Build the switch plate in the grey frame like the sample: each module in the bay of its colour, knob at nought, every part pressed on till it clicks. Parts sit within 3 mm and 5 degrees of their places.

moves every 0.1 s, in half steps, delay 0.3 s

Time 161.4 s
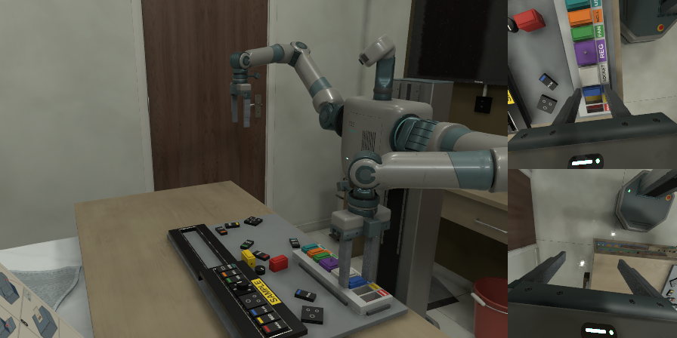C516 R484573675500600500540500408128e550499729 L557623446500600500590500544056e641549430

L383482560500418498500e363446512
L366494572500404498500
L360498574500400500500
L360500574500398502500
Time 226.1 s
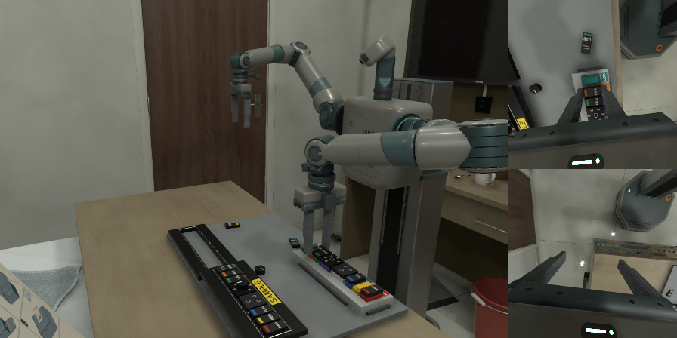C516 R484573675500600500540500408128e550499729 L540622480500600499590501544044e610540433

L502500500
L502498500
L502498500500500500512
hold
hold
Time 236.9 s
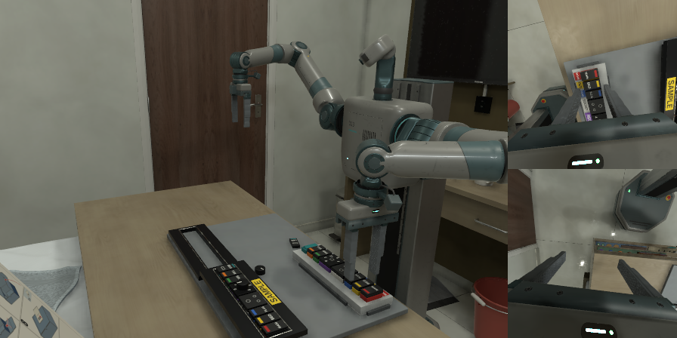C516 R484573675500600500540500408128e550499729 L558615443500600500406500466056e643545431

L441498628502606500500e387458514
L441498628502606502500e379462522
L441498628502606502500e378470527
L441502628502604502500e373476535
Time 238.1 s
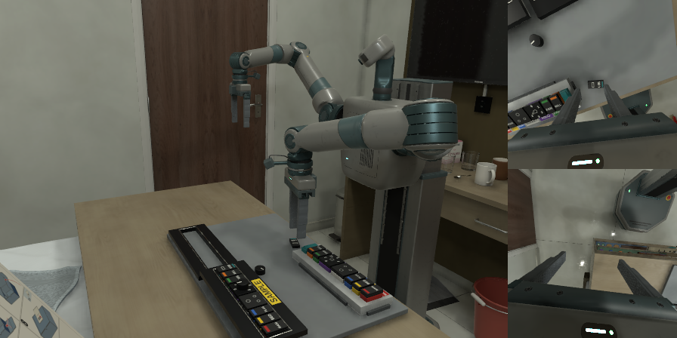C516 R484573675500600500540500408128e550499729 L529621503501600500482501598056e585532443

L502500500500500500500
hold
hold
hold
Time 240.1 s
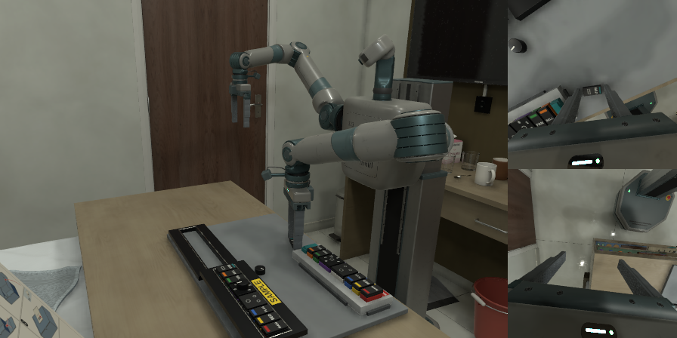C516 R484573675500600500540500408128e550499729 L528629505500600500487500599056e582537443

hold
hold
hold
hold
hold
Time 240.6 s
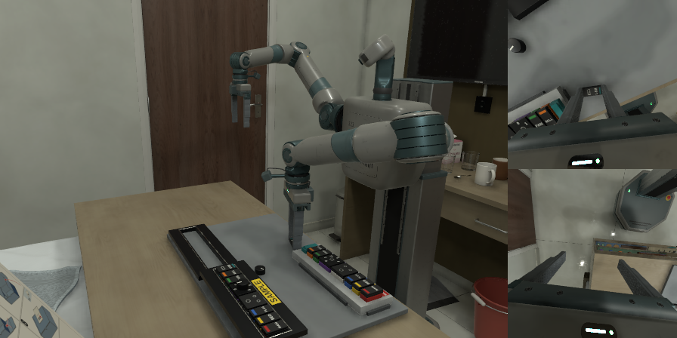C516 R484573675500600500540500408128e550499729 L528629505500600500487500599044e582538443

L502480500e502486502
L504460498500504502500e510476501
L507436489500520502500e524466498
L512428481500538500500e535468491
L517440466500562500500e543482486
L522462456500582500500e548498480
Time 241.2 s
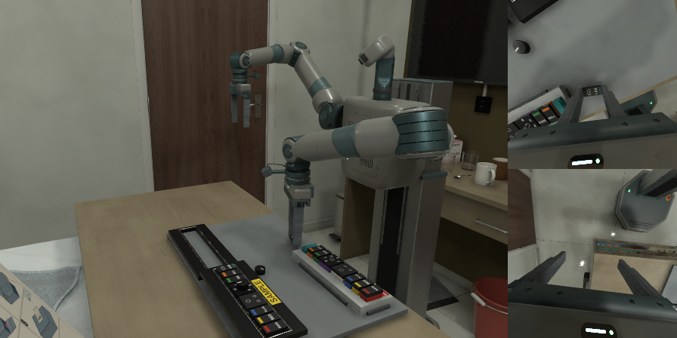C516 R484573675500600500540500408128e550499729 L528625504500600500489500599045e583536443

L526484448500594500500e552514475
L526494448500598500500e550520476
L528498447500598500500e550522478
L526500450498594500500e546520480
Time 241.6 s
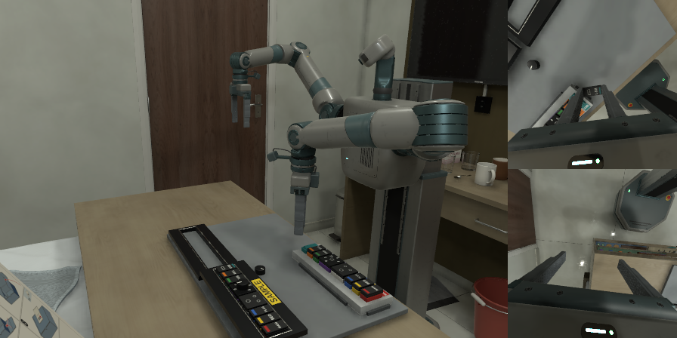C516 R484573675500600500540500408128e550499729 L531616498500600500529500596044e591532441

L522504458498580500500e539522483
L517510468500562500500e529518487
L512516481500538500500
L505516490500518500500
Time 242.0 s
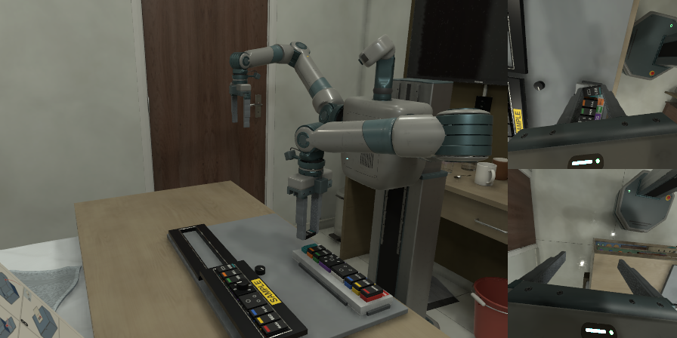C516 R484573675500600500540500408128e550499729 L536616489500600500577500563044e600535437

L504514498
L502508500
hold
hold
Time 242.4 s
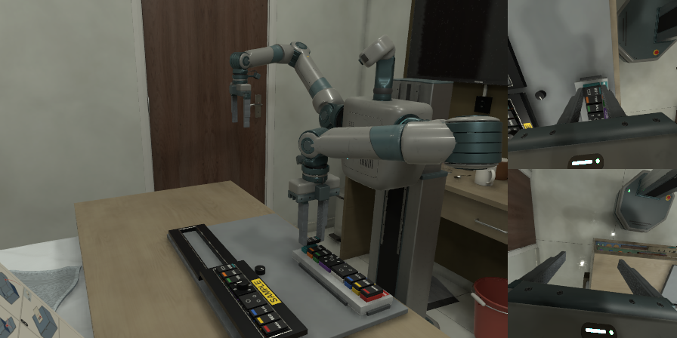C516 R484573675500600500540500408128e550499729 L537618486500600500590500544044e604538435

hold
L502502500500502502500
L500504500
L500508500
L502510500500500500500
L502512500
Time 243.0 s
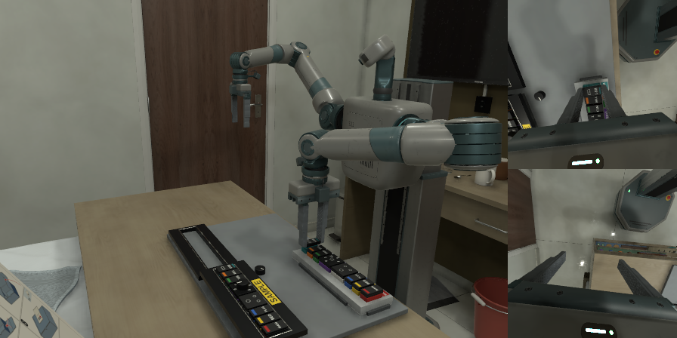C516 R484573675500600500540500408128e550499729 L537619486500600500590500544044e604539435

L502512500
L502514500
L502518500
L502522500
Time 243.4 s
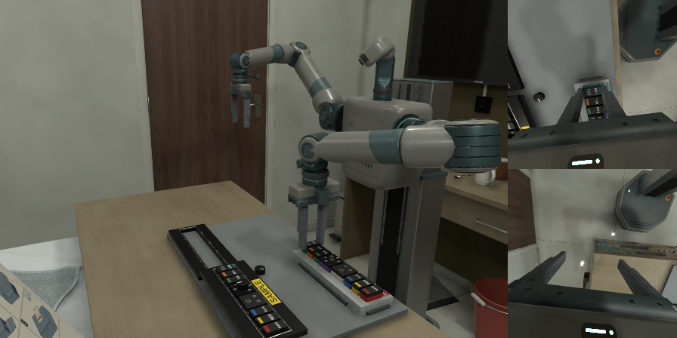C516 R484573675500600500540500408128e550499729 L537621486500600500590500544044e604540435

L502526500
L502526500
hold
hold
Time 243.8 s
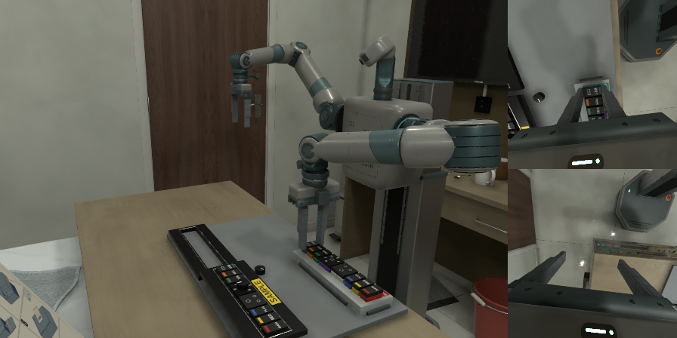C516 R484573675500600500540500408128e550499729 L537621486500600500590501544044e604540435

L504512500
L504502500
L504500500
L502498500502500500512
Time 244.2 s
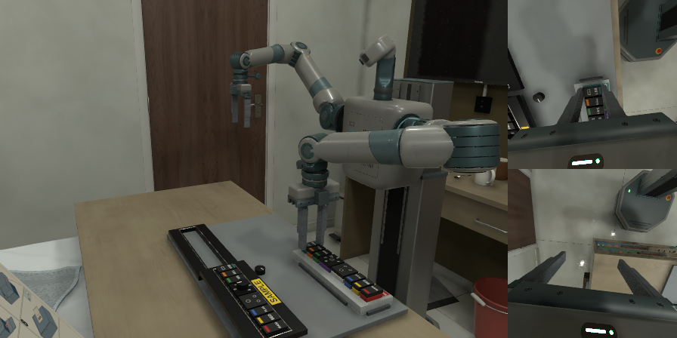C516 R484573675500600500540500408128e549499729 L537621486500600499590500544044e603540435

hold
hold
hold
hold
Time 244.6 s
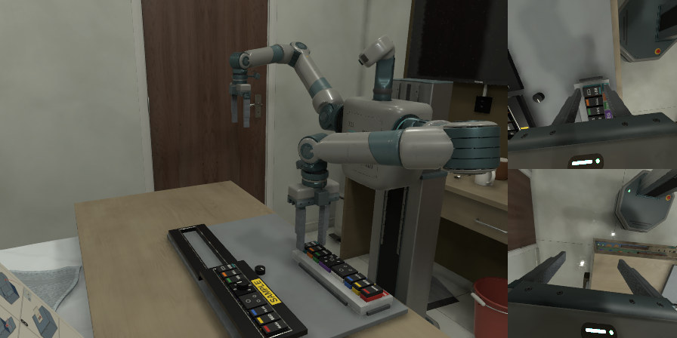C516 R484573675500600500540500408128e550499729 L537622486500600500590500544056e604540435

L502490500
L498478498500496500500
L485470489500480500500e494482505
L466470481500462500500e483476510
L443480467498438500500
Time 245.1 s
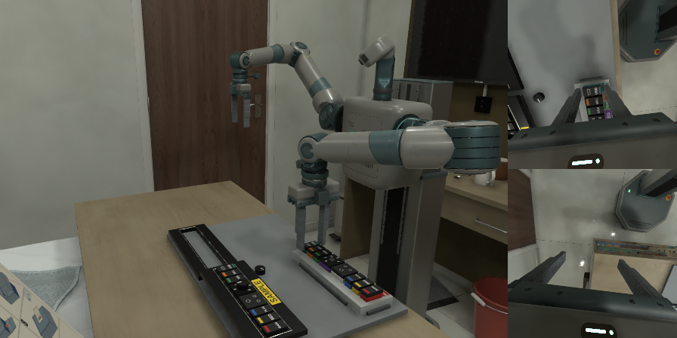C516 R484573675500600500540500408128e550499729 L537621486500600500590500544056e604540434

L424490456498418500481
L411498449500406500500
L407500446500402500500
L409500446500402500500e442494523
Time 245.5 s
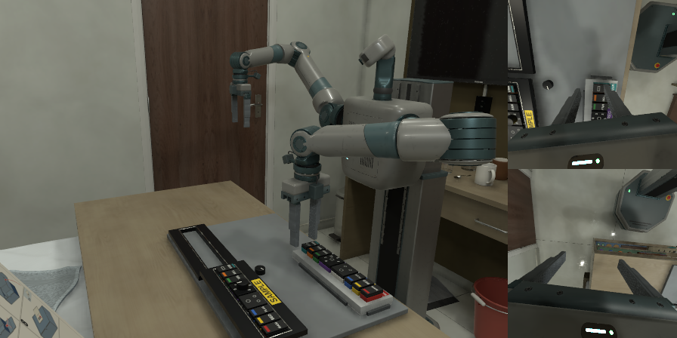C516 R484573675500600500540500408128e550499729 L530616482500600500575500566054e602537436

L411500449498404502500
L424510456498418502500
L443522467498436502500
L466534479498462502500
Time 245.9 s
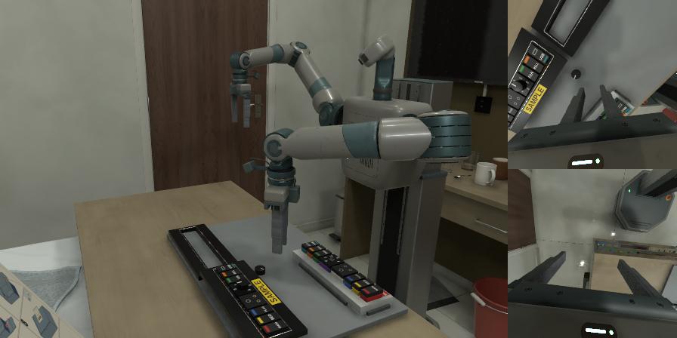C516 R484573675500600500540500408128e550499729 L513616472501600501524499597037e592536439

L485538489498482502500
L498530498
L502518500
hold
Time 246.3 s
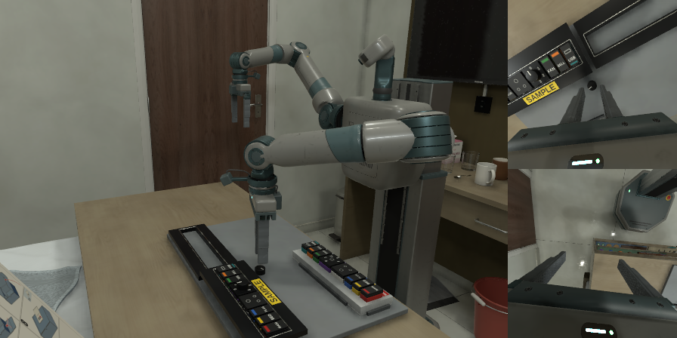C516 R484573675500600500540500408128e550499729 L503621467500600500487500599037e584537442

hold
hold
L502510500
L502522500500502500500
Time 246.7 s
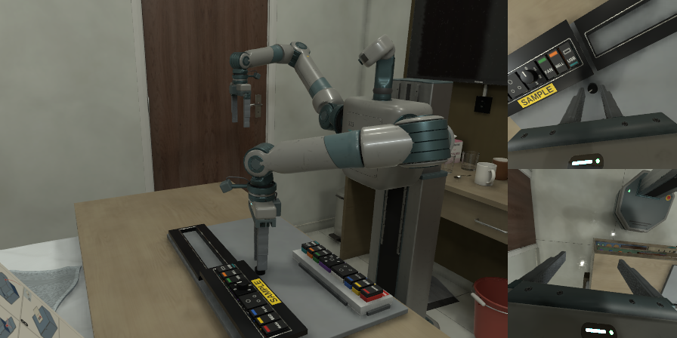C516 R484573675500600500540500408128e550499729 L503624467500600500486500599037e583540442

L502526500
L502520500
L502512500
L502504500
hold
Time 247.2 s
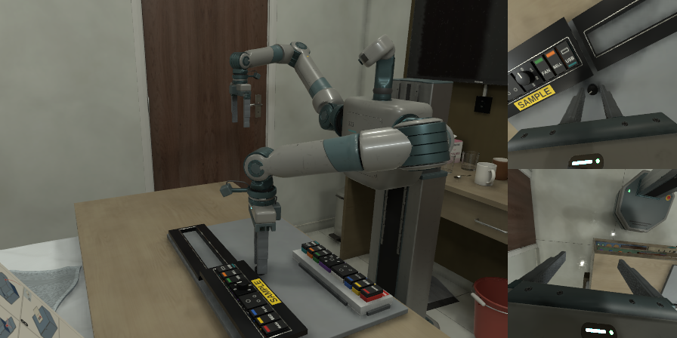C516 R484573675500600500540500408128e550499729 L503627467500600500487500599037e583541442

L502498500500500500476
hold
hold
hold
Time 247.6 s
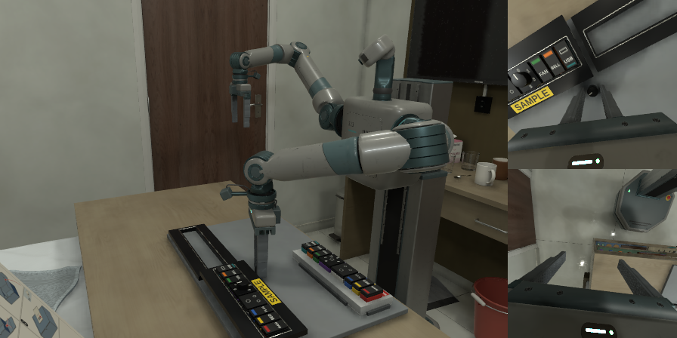C516 R484573675500600500540500408128e550499729 L503629467500600500487500599037e583542442

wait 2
L502482500
L506462499500504500500
L520434498500522500500e522468496
L540420499500544500500e537464491
L564422498502574500500e559470481
